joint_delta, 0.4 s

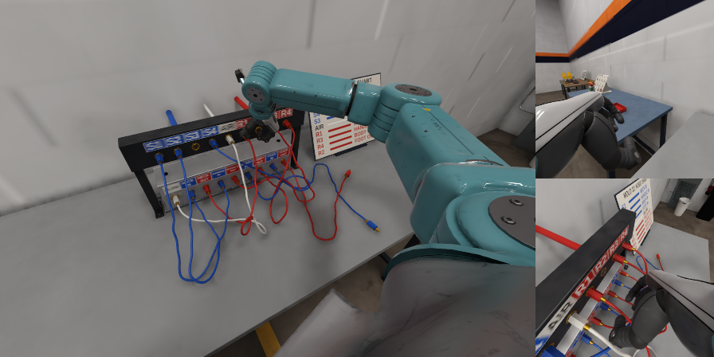R joints 86 59 -79 88 63 -86 144, 573 -412 1078, 50 31 -81, -18 -88 -44, 17, tips 17 25 107, 17 70 107, 7 43 72. L joints -32 38 38 134 22 -50 79, 394 475 1063, 67 -21 -71, -52 -81 -25, 17, tips 17 -25 106, 17 -70 107, 6 -44 74. Torso joints 386. Base. Head -42 42. Camera 106 -56 1449, 55 -50 -67, -67 -74 0

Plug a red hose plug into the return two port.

R508537514576514462526499t500500500i500500500m500500501 L500500500500500499500499t500500500i500500500m500500500 E501500
